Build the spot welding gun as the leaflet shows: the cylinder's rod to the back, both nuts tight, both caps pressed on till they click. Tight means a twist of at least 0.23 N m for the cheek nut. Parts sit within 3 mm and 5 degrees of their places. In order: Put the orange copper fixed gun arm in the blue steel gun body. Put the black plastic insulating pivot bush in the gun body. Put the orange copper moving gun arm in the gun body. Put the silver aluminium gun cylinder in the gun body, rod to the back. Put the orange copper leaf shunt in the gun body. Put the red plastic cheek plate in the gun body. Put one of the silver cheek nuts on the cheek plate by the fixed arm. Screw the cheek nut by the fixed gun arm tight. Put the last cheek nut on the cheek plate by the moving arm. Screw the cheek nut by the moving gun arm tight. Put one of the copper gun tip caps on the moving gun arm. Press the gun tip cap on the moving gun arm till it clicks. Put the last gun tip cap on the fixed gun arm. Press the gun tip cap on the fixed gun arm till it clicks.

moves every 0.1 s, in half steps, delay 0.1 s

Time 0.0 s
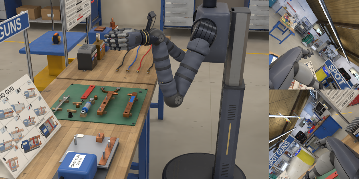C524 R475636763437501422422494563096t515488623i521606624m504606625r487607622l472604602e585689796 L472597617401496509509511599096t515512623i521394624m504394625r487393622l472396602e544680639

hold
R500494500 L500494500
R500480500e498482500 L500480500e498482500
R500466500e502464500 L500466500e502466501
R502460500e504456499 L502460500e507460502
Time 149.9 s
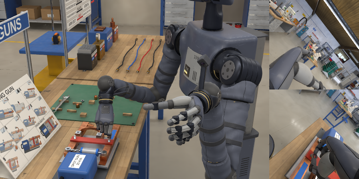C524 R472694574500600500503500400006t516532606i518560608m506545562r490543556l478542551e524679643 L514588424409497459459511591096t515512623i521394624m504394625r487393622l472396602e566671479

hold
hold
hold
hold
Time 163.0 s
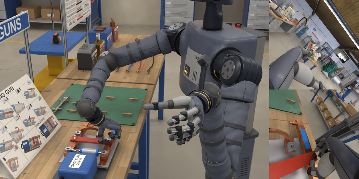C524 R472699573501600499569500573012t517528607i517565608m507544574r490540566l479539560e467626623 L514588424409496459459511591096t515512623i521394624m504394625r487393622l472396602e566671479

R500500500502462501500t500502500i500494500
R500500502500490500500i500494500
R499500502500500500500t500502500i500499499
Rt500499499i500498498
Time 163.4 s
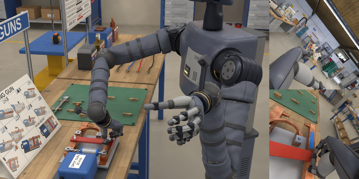C524 R472699573501600500547500588007t517531607i518560609m507544574r490540566l479539560e467624621 L514588424409496459459511591096t515512623i521394624m504394625r487393622l472396602e566671479

Rt501502498i501496497m500500499r500500499l500500499
Rt501505497i501492497m500500497r500500497l500500497
Rt501507497i502491496
R500500500500522500500m500500497r500500497l501500497
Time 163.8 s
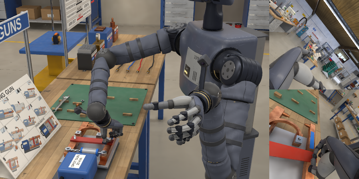C524 R472699573500600500547499588006t518531606i518560608m507544573r490540564l479539559e467624621 L514588424409496459459511591096t515512623i521394624m504394625r487393622l472396602e566671479

R500500498500562500500t501506497i502490495m500500497r500500497l501501497e502508524
R498500499500592500500m500500497
R498500499500602500500t500506497m500500497r500500497l500500498
R498502500498602500500m500500497r500501497l500500498
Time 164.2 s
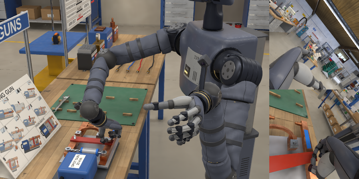C524 R472699572500600500583499555005t518532606i518560609m507544568r490540560l479540555e468627629 L514588424409497459459511591096t515512623i521394624m504394625r487393622l472396602e566671479

R498502500498600500500
R498502500500602500500m500500497r500501498l500501498
R498502500500602500500
R499502502498602500500e526500590
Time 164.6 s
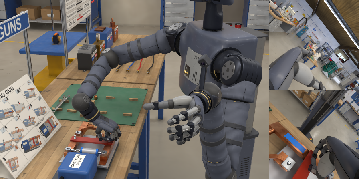C524 R472699572500600500600500492005t518532606i518560609m507544565r490541558l479540553e470630641 L514588424409496459459511591096t515512623i521394624m504394625r487393622l472396602e566671479

R499502502498602500500m500501498r499501499l500501499
R499502502500602500500
R499502502500602500500
R501502504498596500500r500502499e528482567
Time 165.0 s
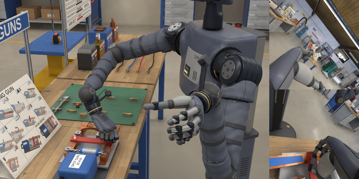C524 R471699572500600501559500419006t518532606i518560608m507545563r490541556l478542552e479630663 L514588424409496459459511591096t515512623i521394624m504394625r487393622l472396602e566671479

R501502504499588502500e527488553
R502502501500582500500e539522544
R502502501500580500500e554556536
R504502501500580500500e563578524
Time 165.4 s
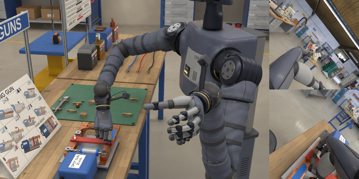C524 R471699573500600500505500400006t518532606i518560608m507545563r490543556l478542551e484630671 L514588424409496459459511591096t515512623i521394624m504394625r487393622l472396602e566671479

R504502501500586502500e562582510
R502502501500592502500
R502502501500598502500
R504502501500600502500
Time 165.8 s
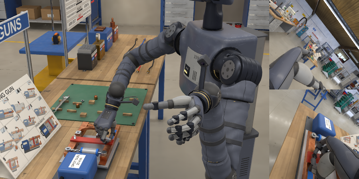C524 R471699573500600500438500422006t518532606i518560608m507545563r490543556l478542551e498650671 L514588424409496459459511591096t515512623i521394624m504394625r487393622l472396602e566671479

R504502501500602502500
R504502501500602500500
R504500499500584500500
R504500499502544501500
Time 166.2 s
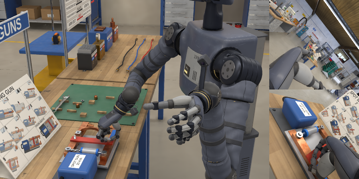C524 R471699574500600499401500484006t518532606i518560609m507545563r490543556l478542551e505666656 L514588424409497459459511591096t515512623i521394624m504394625r487393622l472396602e566671479

hold
hold
hold
Rt500503498i501494497
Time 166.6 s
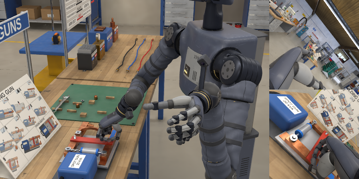C524 R471699574499600500400499496006t518532606i518560609m507545563r490543556l478542551e505667654 L514588424409497459459511591096t515512623i521394624m504394625r487393622l472396602e566671479

Rt500501500i500499500
Rt500498500i500501500
Rt500496501i500503500
Rt500495500i500504499
Rt499494500i499508499m500499502r500499502l500499501
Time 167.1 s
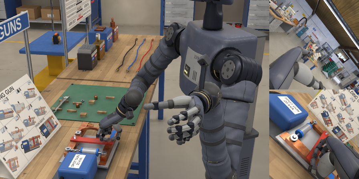C524 R471699574500600500400500496009t518530607i518562609m507545563r490543556l478542551e505667654 L514588424409496459459511591096t515512623i521394624m504394625r487393622l472396602e566671479

Rt499497499i499506499m500499506r500498504
Rr500497505l501498505
Rm500500506r500499506l501499504
Ri500499500m500500506
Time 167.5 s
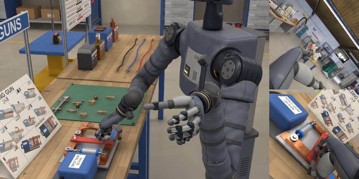C524 R471699574500600500400500495016t517526606i517569608m507544569r490540561l479540555e505667654 L514588424409496459459511591096t515512623i521394624m504394625r487393622l472396602e566671479

R498500500500482500500r500500504l500500502
R498500499500442500500m500500504r500500502e477456559
R498500500500410500500r500500502l500500502
R498500500500400498500r500500502
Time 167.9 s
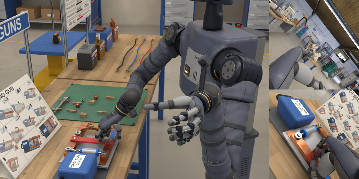C524 R471700573499600501405500468015t517526606i517568608m507544574r490540565l478540557e503663659 L514588424409496459459510591096t515512623i521394624m504394625r487393622l472396602e566671479

R500500500500400498500l500500502
R500498498498400499500
R500498498498404499500
R500498498498410499500e449424508
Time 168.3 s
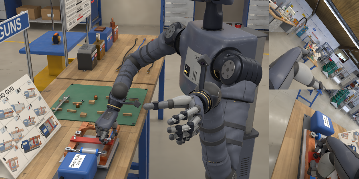C524 R471700573500600501460501408015t517526606i517568608m507544574r490540566l478540559e494643674 L514588424409496459459511591096t515512623i521394624m504394625r487393622l472396602e566671479

R500498498498414499500e438418490
R496498501498418499500e443432477
R496498501498420499500
R500498498500418498500
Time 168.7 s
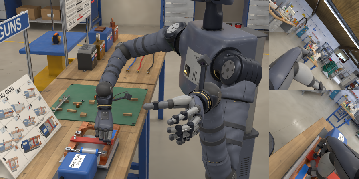C524 R471700573499600500513500401015t517526606i517568608m507544574r490540566l478540559e485632671 L514588424409497459459511591096t515512623i521394624m504394625r487393622l472396602e566671479

R503498495500410498500
R501498498500402500500
R501500498500398500500
R501500498500398500500e464502412
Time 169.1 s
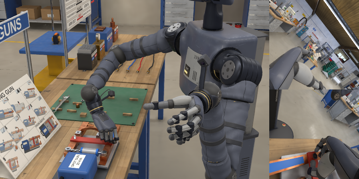C524 R471699573499600500573500432015t517526606i517568608m507544574r490540566l478540559e478632660 L514588424409497459459511591096t515512623i521394624m504394625r487393622l472396602e566671479

R502500500502398500500
R502500501502398500500
R502500501502398500500e475482411
R502500501502398501500
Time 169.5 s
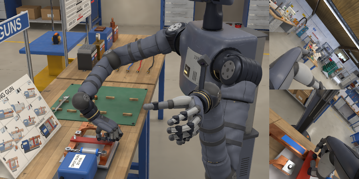C524 R472700572501600499600499501015t517526606i517568608m507544574r490540566l478540559e472633642 L514588424409497459459511591096t515512623i521394624m504394625r487393622l472396602e566671479

R500500502502398501500e486480425
R500500502502398501500t501505500i501495500
R499500502500398502500e490468441
R500500502500414502500i501495500e489460453
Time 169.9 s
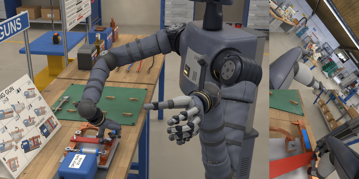C524 R472699573501600499572500570012t517528606i518566608m507544574r490540566l478540559e468628627 L514588424409497459459511591096t515512623i521394624m504394625r487393622l472396602e566671479

R500500502502452501500i500495500
Rt500501500i500495500
R498500500t499499500i500495500
Rt500499500i500499499
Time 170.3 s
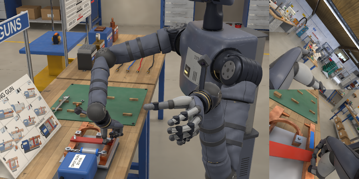C524 R472699573501600501547499588007t518531606i518560608m507544574r490540566l478540559e467623620 L514588424409496459459511591096t515512623i521394624m504394625r487393622l472396602e566671479

Rt501502499i501497498m500500498r500500498l501500499
Rt501506497i501494496m500500497r500500497l501500497
Rt500507497i501493496
R498500500500516500500t500507497i501491496m500500497r500500497
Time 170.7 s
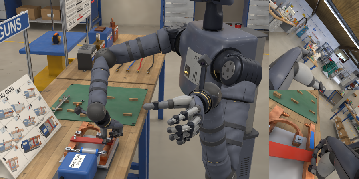C524 R472699573500600501548499588006t518532606i518560608m507544572r490540564l479540557e467623620 L514588424409496459459511591096t515512623i521394624m504394625r487393622l472396602e566671479

R498500500498554500500t500506498m500500497r500500497l500500498
R500500498498586500500i502491496m500500497l501500498
R500502498500600500500m500500497r500500497l501501498e504514552
R498502499500602500500m500500497r500500497l500501498
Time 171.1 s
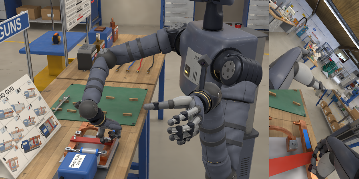C524 R472699572500600500581500558005t518532606i518560608m507544569r490540561l479540555e467626625 L514588424409496459459511591096t515512623i521394624m504394625r487393622l472396602e566671479

R498502500500602500500
R498502500500602500500m500500497r500501497l500500498
R499502502500602500500
R499502502498602500500m500500497l500501498
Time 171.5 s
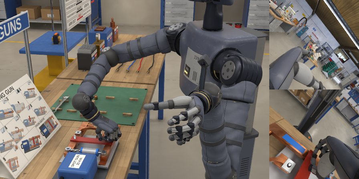C524 R472699572500600501599500486005t518532606i519560608m507544565r490541558l479541553e470629640 L514588424409496459459511591096t515512623i521394624m504394625r487393622l472396602e566671479

R499502502498602500500
R499502502498600500500m500501498r499501499e531490587
R499502504500600500500
R501502504500598500500
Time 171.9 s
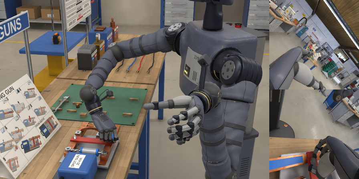C524 R471699572500600501555500416005t518532606i519560608m507545563r490542556l478542551e477628662 L514588424409496459459511591096t515512623i521394624m504394625r487393622l472396602e566671479

R501502504498590500500r500502499e534498558
R503502503498580500500e540522546
R504502501500578500500e550552537
R504502501500580500500e560574527
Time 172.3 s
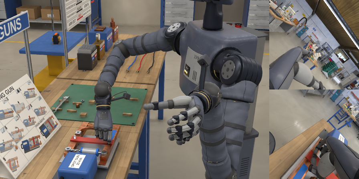C524 R471700573500600500502500400005t518532606i519560608m507545562r490543556l478542551e483629670 L514588424409496459459511591096t515512623i521394624m504394625r487393622l472396602e566671479

R505502503500584502500e559576515
R505502503500590502500
R504502501500594502500
R504502501500598502500
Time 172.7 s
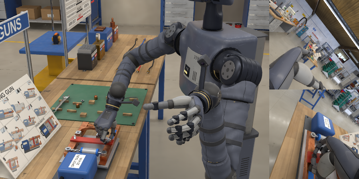C524 R471700573500600500442500419005t517532606i519560608m507545562r490543556l478542551e494644674 L514588424409496459459511591096t515512623i521394624m504394625r487393622l472396602e566671479

R504502501500602500500
R504502499500604500500
R504502499502594501500
R504500499502556501500
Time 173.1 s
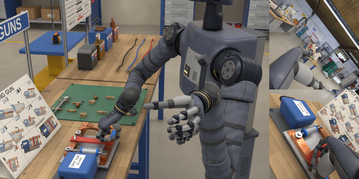C524 R471700574500600499402500480005t517532606i519560608m507545562r490543556l478542551e502661662 L514588425409496459459511591096t515512623i521394624m504394625r487393622l472396602e566671479

hold
hold
R502500500502500500500
hold
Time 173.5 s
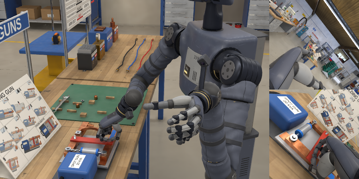C524 R471700574499600500400499496005t518532606i519560608m507545562r490543556l478542551e504666655 L514588425409496459459511591096t515512623i521394624m504394625r487393622l472396602e566671479

hold
Rt501504498i501494497
Rt500501499i500498499
Rt500499500i500501500
Rt500497500i500502500
Rt500496501i500503500
